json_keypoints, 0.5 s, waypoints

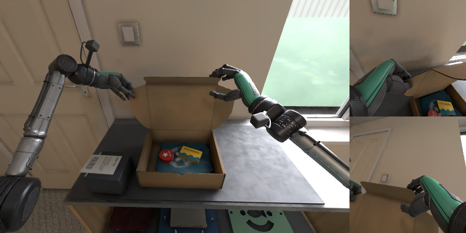R 617 -90 1119, 62 72 -31, 45 0 89, 38, tips 15 23 124, 21 75 126, 4 77 125, -12 74 120, -27 70 110. L 667 200 1060, 2 -69 -72, -100 -3 0, 0, tips 15 -39 124, 21 -52 125, 4 -52 125, -13 -51 122, -28 -49 109. Base. Camera 156 6 1301, 83 6 -55, 6 -100 -1
{"right": {"points": [542.0, -175.5, 1156.5, 603.9, -89.4, 1093.3, 629.8, -89.6, 1145.1], "thumb": [15.4, 23.1, 124.2], "index": [20.8, 74.8, 125.5], "middle": [4.2, 77.3, 124.5], "ring": [-12.3, 73.9, 120.1], "little": [-27.2, 70.3, 109.5]}, "left": {"points": [664.7, 283.4, 1145.9, 657.1, 199.8, 1059.6, 677.1, 200.3, 1059.6], "thumb": [15.2, -39.2, 124.3], "index": [20.9, -52.0, 125.1], "middle": [4.4, -52.0, 125.0], "ring": [-12.6, -50.9, 121.7], "little": [-27.9, -49.4, 109.0]}, "base": [0.0, 0.0, 0.000]}

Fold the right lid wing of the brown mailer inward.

{"right": {"points": [552.2, -205.3, 1214.2, 588.5, -119.7, 1133.6, 628.6, -119.4, 1170.3], "thumb": [15.5, 22.2, 124.2], "index": [20.8, 71.6, 124.9], "middle": [4.2, 71.3, 125.5], "ring": [-11.9, 72.7, 120.7], "little": [-28.0, 74.0, 109.5]}, "left": {"points": [664.4, 283.7, 1146.1, 656.7, 200.1, 1059.7, 676.7, 200.6, 1059.8], "thumb": [17.2, -60.8, 115.5], "index": [20.1, -42.1, 120.9], "middle": [4.7, -46.3, 122.0], "ring": [-12.0, -47.4, 120.2], "little": [-27.8, -49.3, 109.0]}}
